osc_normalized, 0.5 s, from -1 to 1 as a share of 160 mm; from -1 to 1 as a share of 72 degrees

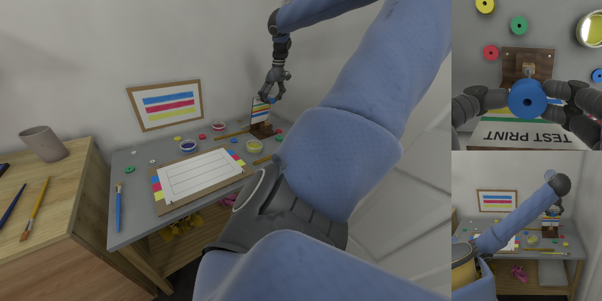R 245 -943 208, 1 0 -100, 56 83 1, 34, tips 0 -30 159, 15 26 160, -15 26 160. Base. Head -63 37. Camera 90 -85 505, 36 -71 -61, -89 -46 0

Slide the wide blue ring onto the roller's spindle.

[0.003, 0.014, -0.120, 0.000, 0.000, 0.000, 0.75, 0.000, 0.000, 0.000, 0.000, 0.000, 0.000, 0.000, 0.000, 0.000, 0.000, 0.000, 0.000, 0.000, 0.000]
